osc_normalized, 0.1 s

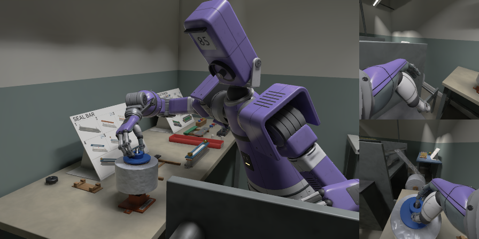R 413 -131 196, -20 44 -88, 84 53 7, 37, tips 17 21 124, 23 74 125, 6 72 125, -10 43 56. L 199 402 214, 37 -59 -72, -93 -28 -24, 81, tips 15 1 124, 24 -95 126, 6 -95 125, -10 -40 66. Base. Camera 646 804 533, -38 -90 -22, -92 38 2

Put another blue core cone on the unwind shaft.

[0.002, 0.000, -0.013, 0.000, 0.000, 0.000, 0.54, 0.000, 0.000, 0.000, 0.000, 0.000, 0.000, 0.000, 0.000, 0.000, 0.000, 0.000, 0.000, 0.000, 0.000, 0.000, 0.000, 0.000, 0.000, -0.68, 0.000, 0.000, 0.000, 0.000, 0.000, 0.000, 0.000, 0.000, 0.000, 0.000, 0.000, 0.000, 0.000, 0.000, 0.000]
